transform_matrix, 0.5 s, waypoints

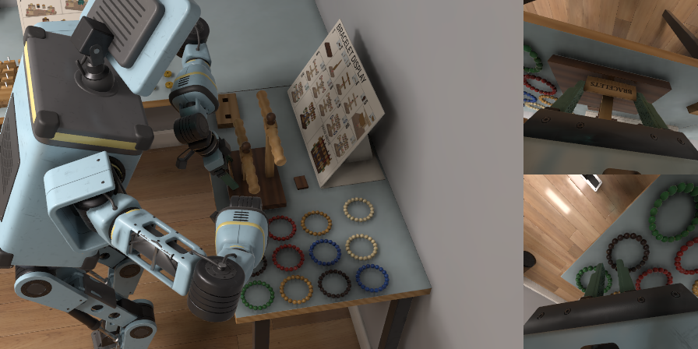R 368 -283 44, 1 -1 -100, 60 80 0, 22. L 410 23 53, 47 -6 -88, 11 99 0, 89. Base. Camera 92 -1253 1481, 21 64 -74, 96 -29 1
right matrix: -0.801 0.598 0.009 0.368 0.598 0.801 -0.008 -0.283 -0.012 -0.001 -1.000 0.044; gripper: 0.022
left matrix: -0.876 0.110 0.470 0.410 0.095 0.994 -0.056 0.023 -0.473 -0.004 -0.881 0.053; gripper: 0.089
base: 0.000 0.000 0.000

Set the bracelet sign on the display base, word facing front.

right matrix: -0.806 0.591 0.002 0.366 0.591 0.806 0.003 -0.284 0.000 0.004 -1.000 0.013
left matrix: -0.875 0.110 0.471 0.411 0.094 0.994 -0.058 0.023 -0.474 -0.006 -0.880 0.052; gripper: 0.080
